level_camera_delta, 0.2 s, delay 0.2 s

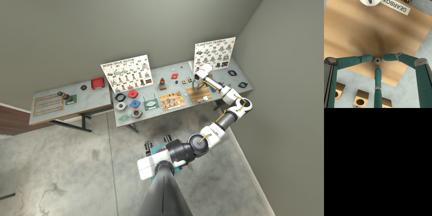R 343 982 583, 0 100 0, -99 0 -16, 29, tips 0 -21 199, 18 10 200, -18 11 200. Base. Camera 1012, 0 93 36, 100 1 0

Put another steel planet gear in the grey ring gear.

R499511500500500501501t500500501i500500500m500500500 B500500500
